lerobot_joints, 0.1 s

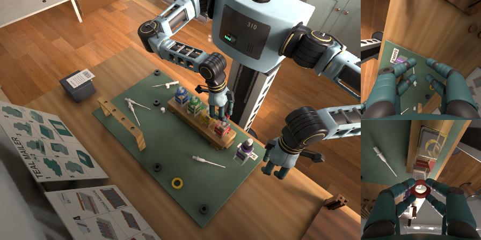R joints 76 9 -81 105 -98 81 79, 326 126 970, -9 33 -94, -97 -26 0, 17, tips 19 -17 130, 19 16 131, -19 17 130, -19 -18 130. L joints 100 82 -91 114 -85 97 58, 408 365 1025, 0 0 -100, 91 42 0, 16, tips 19 17 131, 19 -16 131, -19 -16 131, -19 17 131. Torso joints 705. Base. Camera 793 360 1659, -40 -40 -83, -71 70 1
{"right_j1.pos": 75.6, "right_j2.pos": 8.5, "right_j3.pos": -80.7, "right_j4.pos": 104.9, "right_j5.pos": -98.4, "right_j6.pos": 80.9, "right_j7.pos": 79.3, "right_grip.pos": 16, "right_thumb_x.pos": 19.0, "right_thumb_y.pos": -17.2, "right_thumb_z.pos": 130.4, "right_index_x.pos": 18.6, "right_index_y.pos": 16.4, "right_index_z.pos": 130.6, "right_middle_x.pos": -18.6, "right_middle_y.pos": 17.0, "right_middle_z.pos": 130.1, "right_ring_x.pos": -18.6, "right_ring_y.pos": -17.9, "right_ring_z.pos": 130.1, "left_j1.pos": 100.2, "left_j2.pos": 81.7, "left_j3.pos": -91.1, "left_j4.pos": 114.2, "left_j5.pos": -85.0, "left_j6.pos": 97.4, "left_j7.pos": 57.8, "left_grip.pos": 14, "left_thumb_x.pos": 18.6, "left_thumb_y.pos": 16.5, "left_thumb_z.pos": 131.1, "left_index_x.pos": 18.6, "left_index_y.pos": -15.8, "left_index_z.pos": 130.8, "left_middle_x.pos": -18.6, "left_middle_y.pos": -16.2, "left_middle_z.pos": 131.1, "left_ring_x.pos": -18.6, "left_ring_y.pos": 16.6, "left_ring_z.pos": 130.9, "t1.pos": 705.2, "forward.pos": 0.0, "left.pos": 0.0, "turn_left.pos": 0.0}

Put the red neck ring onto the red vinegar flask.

{"right_j1.pos": 75.2, "right_j2.pos": 8.9, "right_j3.pos": -80.8, "right_j4.pos": 105.2, "right_j5.pos": -98.7, "right_j6.pos": 80.5, "right_j7.pos": 79.2, "right_grip.pos": 2, "right_thumb_x.pos": 19.0, "right_thumb_y.pos": -10.8, "right_thumb_z.pos": 128.7, "right_index_x.pos": 18.6, "right_index_y.pos": 6.1, "right_index_z.pos": 127.3, "right_middle_x.pos": -18.6, "right_middle_y.pos": 6.9, "right_middle_z.pos": 126.3, "right_ring_x.pos": -18.6, "right_ring_y.pos": -8.0, "right_ring_z.pos": 126.9, "left_j1.pos": 100.2, "left_j2.pos": 81.7, "left_j3.pos": -91.1, "left_j4.pos": 114.2, "left_j5.pos": -85.0, "left_j6.pos": 97.4, "left_j7.pos": 57.8, "left_grip.pos": 14, "left_thumb_x.pos": 18.6, "left_thumb_y.pos": 16.7, "left_thumb_z.pos": 130.4, "left_index_x.pos": 18.6, "left_index_y.pos": -16.1, "left_index_z.pos": 130.9, "left_middle_x.pos": -18.6, "left_middle_y.pos": -16.2, "left_middle_z.pos": 131.0, "left_ring_x.pos": -18.6, "left_ring_y.pos": 16.7, "left_ring_z.pos": 130.7, "t1.pos": 705.2, "forward.pos": -0.1, "left.pos": 0.0, "turn_left.pos": 0.0}
